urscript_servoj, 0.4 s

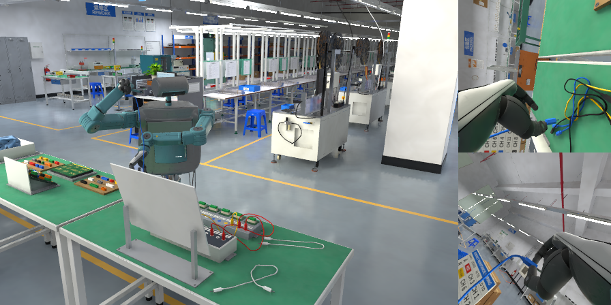R joints 101 41 -38 123 32 -94 48, 525 -211 590, 82 0 -58, 58 1 82, 1, tips 18 35 106, 19 55 108, 7 45 62. L joints 88 -11 -92 84 32 -76 30, 495 -169 159, 51 28 -82, -49 87 -1, 15, tips 15 -25 124, 15 -68 125, 6 -43 74. Torso joints 289. Base. Camera 2350 -47 832, -94 18 -28, 18 98 1
servoj([1.7546, 0.7204, -0.6639, 2.1393, 0.5605, -1.6376, 0.8392]) # right
rq_move(254) # right
set_thumb([0.018, 0.035, 0.106]) # right
set_index([0.019, 0.055, 0.108]) # right
set_middle([0.007, 0.045, 0.062]) # right
servoj([1.5373, -0.1983, -1.6068, 1.4696, 0.5547, -1.3298, 0.5243]) # left
rq_move(214) # left
set_thumb([0.015, -0.025, 0.124]) # left
set_index([0.015, -0.068, 0.125]) # left
set_middle([0.006, -0.043, 0.074]) # left
set_torso([0.289])
set_base([0.000, 0.000, 0.0000])

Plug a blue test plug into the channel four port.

servoj([1.7511, 0.7222, -0.6634, 2.1414, 0.5600, -1.6354, 0.8406]) # right
rq_move(255) # right
set_thumb([0.020, 0.051, 0.098]) # right
set_index([0.023, 0.038, 0.093]) # right
servoj([1.4318, -0.2199, -1.6153, 1.2925, 0.4472, -1.2661, 0.5223]) # left
rq_move(213) # left
set_middle([0.006, -0.044, 0.073]) # left
